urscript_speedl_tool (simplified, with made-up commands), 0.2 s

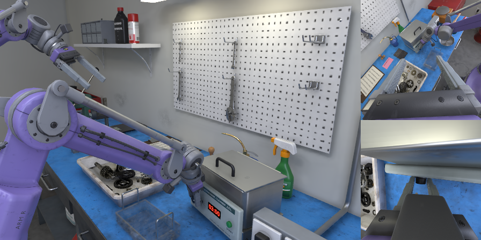R 44 517 832, 11 86 49, 47 39 -79, 32. L -271 117 860, 74 65 -14, -26 9 -96, 80. Camera 580, 0 27 96, 100 1 0

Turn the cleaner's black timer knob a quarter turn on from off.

right: speedl(in_tool([0.001, 0.002, -0.003, 0.80, -0.01, 0.26]), a=5)
right: rq_move(254)
left: speedl(in_tool([0.000, 0.000, 0.000, 0.00, 0.00, 0.00]), a=5)
left: rq_move(0)
